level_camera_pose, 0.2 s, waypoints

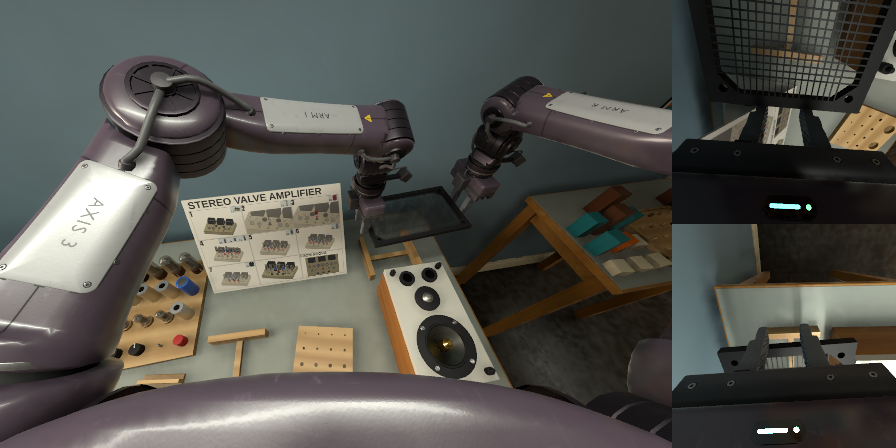R 346 471 435, 2 100 0, 23 0 -97, 36. L 68 472 369, -3 100 -1, 24 0 -97, 36. Base. Head 0 52. Camera 1507, 0 79 61, 100 0 0
R587618359502600500523500403036 L517618342497600499524500403036 B500500500 E500500

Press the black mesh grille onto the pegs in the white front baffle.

R581607355499600500518500402036 L517607343500600500518500402036 E499500
